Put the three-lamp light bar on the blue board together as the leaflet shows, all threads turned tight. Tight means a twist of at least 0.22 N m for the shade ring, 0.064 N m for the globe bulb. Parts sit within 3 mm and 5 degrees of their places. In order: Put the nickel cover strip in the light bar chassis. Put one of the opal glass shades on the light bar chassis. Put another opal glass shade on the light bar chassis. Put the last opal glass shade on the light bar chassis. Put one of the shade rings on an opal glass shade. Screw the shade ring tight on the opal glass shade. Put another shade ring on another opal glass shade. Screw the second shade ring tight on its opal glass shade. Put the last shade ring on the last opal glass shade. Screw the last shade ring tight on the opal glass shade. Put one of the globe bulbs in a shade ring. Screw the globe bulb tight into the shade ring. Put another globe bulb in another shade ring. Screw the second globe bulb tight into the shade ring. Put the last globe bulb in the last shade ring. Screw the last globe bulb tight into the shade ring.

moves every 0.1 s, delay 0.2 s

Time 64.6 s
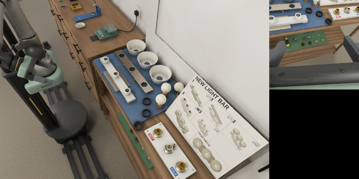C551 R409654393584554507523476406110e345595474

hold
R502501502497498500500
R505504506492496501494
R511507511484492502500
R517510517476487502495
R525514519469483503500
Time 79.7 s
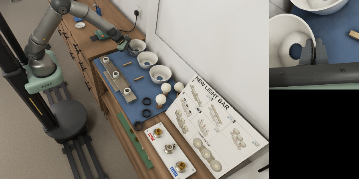C551 R500725514564577496458530415005e407617482

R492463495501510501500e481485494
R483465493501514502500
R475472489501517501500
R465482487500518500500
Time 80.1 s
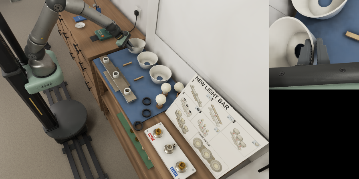C551 R498714513562578491451530418013e401613481

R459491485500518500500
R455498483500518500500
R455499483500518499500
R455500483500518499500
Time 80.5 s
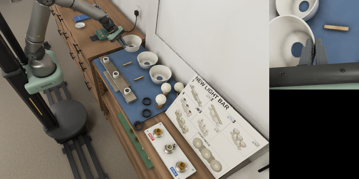C551 R483706507557578475431529434005e390606482

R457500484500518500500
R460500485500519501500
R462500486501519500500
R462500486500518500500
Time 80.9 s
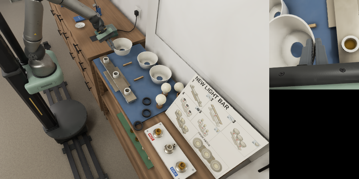C551 R464705500548578460416530456005e379601484

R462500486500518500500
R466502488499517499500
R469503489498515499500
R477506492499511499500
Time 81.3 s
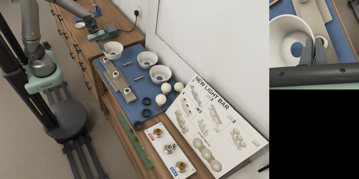C551 R447705494535578449406529481005e372599485

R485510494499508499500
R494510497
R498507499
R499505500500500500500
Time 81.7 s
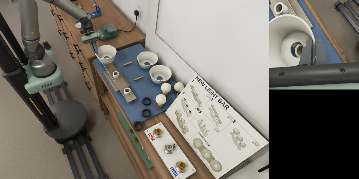C551 R436708490526577442405530497005e371599485

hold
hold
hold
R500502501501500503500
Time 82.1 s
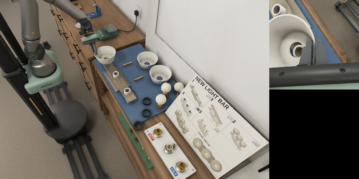C551 R436709490527576441405532498005e372599486

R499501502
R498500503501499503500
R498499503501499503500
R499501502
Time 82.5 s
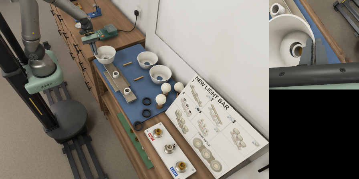C551 R435709491525577442405530499005e372599486

R501503501
R500505500
R500505500
R500505500
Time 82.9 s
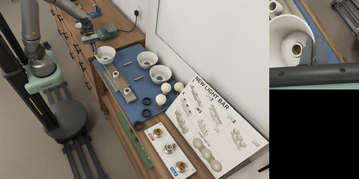C551 R435710492523578442404528499005e372599486

R500505500
R500504500e507502498
R500504500e507502498
R500505500e505503501
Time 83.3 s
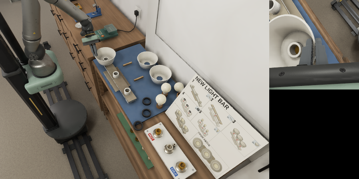C551 R435713492524578442404528498005e374600486

R500505501500500499500
R500505500
R500505500
R500500500500500500500
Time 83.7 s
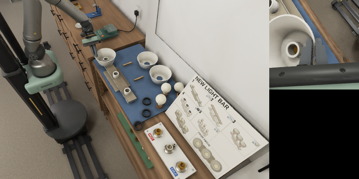C551 R435715492524578442404529499005e377600486

hold
hold
hold
hold
hold
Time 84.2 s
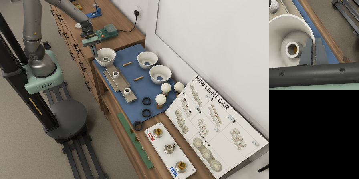C551 R435715492525578442404529499005e377600486

R500500500500500501523
hold
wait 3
R499495502
R498489504
